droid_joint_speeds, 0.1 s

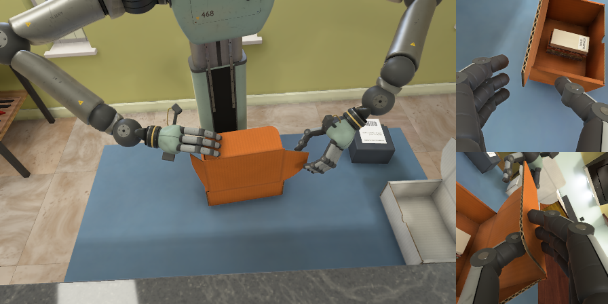R joints 71 76 -118 123 16 23 86, 437 -119 238, 35 93 -15, 52 -6 85, 0, tips 0 -6 144, 23 4 145, 0 10 146, -23 16 148. L joints 69 63 -90 109 -37 19 140, 488 128 166, 6 -76 -64, -100 -9 0, 55, tips 0 37 145, 23 -35 147, 0 -35 146, -23 -36 147. Torso joints 807. Base. Camera 977 -178 858, -63 11 -77, 24 97 -6

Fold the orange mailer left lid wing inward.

[-0.05, -0.04, -0.01, -0.05, 0.04, 0.02, -0.02, 1.00, 0.000, 0.000, 0.000, 0.000, 0.000, 0.000, 0.000, 0.000, 0.000, 0.000, 0.000, 0.000, -0.11, 0.26, 0.03, 0.42, 0.06, -0.17, 0.04, 0.56, 0.000, 0.000, 0.000, 0.000, 0.000, 0.000, 0.000, 0.000, 0.000, 0.000, 0.000, 0.000, 0.000, 0.000, 0.000, 0.00]
